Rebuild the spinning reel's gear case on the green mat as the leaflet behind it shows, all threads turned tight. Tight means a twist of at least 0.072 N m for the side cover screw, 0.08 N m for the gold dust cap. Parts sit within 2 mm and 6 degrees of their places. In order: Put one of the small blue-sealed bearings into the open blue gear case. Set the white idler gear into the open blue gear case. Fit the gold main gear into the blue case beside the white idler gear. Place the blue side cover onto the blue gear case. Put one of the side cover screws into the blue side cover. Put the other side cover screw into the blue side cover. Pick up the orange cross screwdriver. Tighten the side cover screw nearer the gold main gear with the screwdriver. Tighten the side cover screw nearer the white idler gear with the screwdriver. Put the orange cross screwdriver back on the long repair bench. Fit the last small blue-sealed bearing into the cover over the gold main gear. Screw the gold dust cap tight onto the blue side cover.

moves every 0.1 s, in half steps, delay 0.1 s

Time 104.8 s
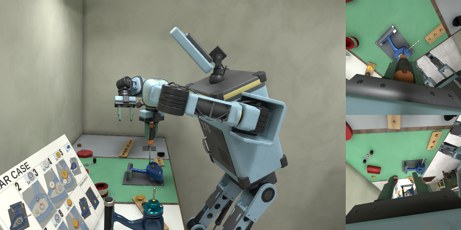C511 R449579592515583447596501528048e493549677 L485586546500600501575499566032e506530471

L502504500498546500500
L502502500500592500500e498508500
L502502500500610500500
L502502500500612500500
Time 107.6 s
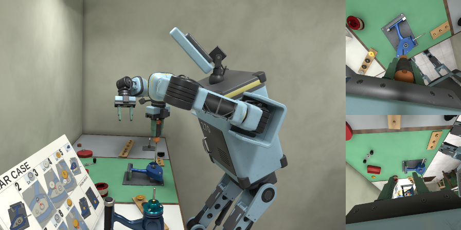C511 R449579592515583447596500528048e493549677 L493579535500600500555500583032e512522460

L513498479500390500500
L512500478498390500500
L513500479498390500500
L513500479500390500500e522470486
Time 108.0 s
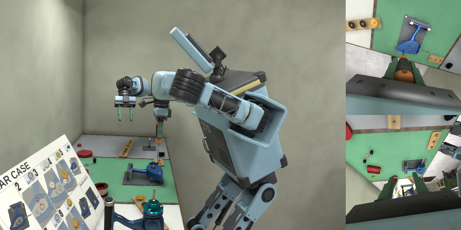C511 R449579592515583447596500528048e493549677 L495579530500600499475500597032e516516457

L513500479500394500500e524468486
L513500481500404500500
L511500484498414500500
L508500486498434500500
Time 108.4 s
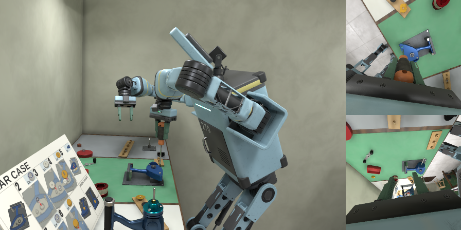C511 R449579592515583447596501528048e493549677 L498579526500600500415500552032e521510454

L505500491500456500500
L501500496500476500500
hold
hold
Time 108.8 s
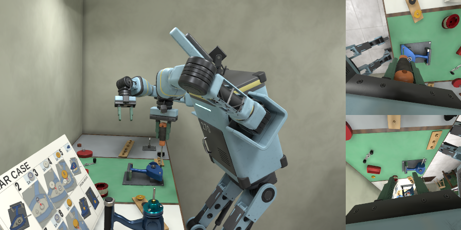C511 R449579592515583447596501528048e493549677 L499579524500600499403500525032e523508453

hold
hold
L500514500
L498526500
L498526500
